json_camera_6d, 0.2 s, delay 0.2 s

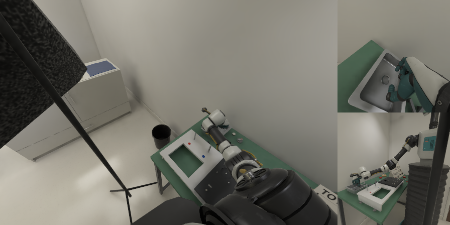R 341 111 921, 0 72 70, 76 -45 46, 27, tips 16 18 107, 16 76 107, 6 44 74, -10 40 66, -21 39 60. Base. Head -30 44. Camera 1568, 0 -72 -70
{"arm": {"position": [0.341, 0.111, 0.921], "rotation": [-0.646, -0.531, 0.548, 0.763, -0.453, 0.461], "gripper": 0.027, "thumb": [0.016, 0.018, 0.107], "index": [0.016, 0.076, 0.107], "middle": [0.006, 0.044, 0.074], "ring": [-0.010, 0.040, 0.066], "little": [-0.021, 0.039, 0.060]}, "base": [0.000, 0.000, 0.000], "head": [-0.525, 0.767]}

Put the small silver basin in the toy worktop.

{"arm": {"position": [0.340, 0.135, 0.946], "rotation": [-0.640, -0.535, 0.552, 0.769, -0.447, 0.457], "gripper": 0.028, "thumb": [0.016, 0.017, 0.107], "index": [0.016, 0.076, 0.107], "middle": [0.006, 0.044, 0.074], "ring": [-0.010, 0.040, 0.066], "little": [-0.021, 0.039, 0.060]}, "base": [0.000, 0.000, 0.000], "head": [-0.523, 0.767]}
